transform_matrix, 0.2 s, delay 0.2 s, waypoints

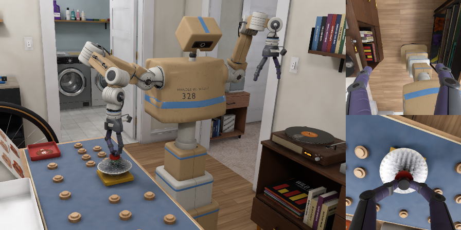R 267 -523 989, 0 0 -100, 97 24 0, 17, tips 0 -16 145, 0 18 145. L 361 192 1273, 0 0 -100, 0 -100 0, 126, tips 0 75 146, 0 -74 147. Base. Camera 1430 -945 1540, -82 49 -30, 50 87 5
right matrix: -0.236 0.972 0.003 0.267 0.972 0.236 0.000 -0.523 0.000 0.003 -1.000 0.989; gripper: 0.017; thumb: 0.000 -0.016 0.145; index: 0.000 0.018 0.145
left matrix: 1.000 0.001 0.001 0.361 0.001 -1.000 0.001 0.192 0.001 -0.001 -1.000 1.273; gripper: 0.126; thumb: 0.000 0.075 0.146; index: 0.000 -0.074 0.147
base: 0.000 0.000 0.000

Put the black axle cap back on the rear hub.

right matrix: -0.236 0.972 -0.002 0.267 0.972 0.236 -0.003 -0.522 -0.002 -0.003 -1.000 0.991; gripper: 0.000; thumb: 0.000 -0.015 0.145; index: 0.000 0.017 0.145
left matrix: 1.000 0.000 -0.002 0.360 0.000 -1.000 0.000 0.193 -0.002 0.000 -1.000 1.273
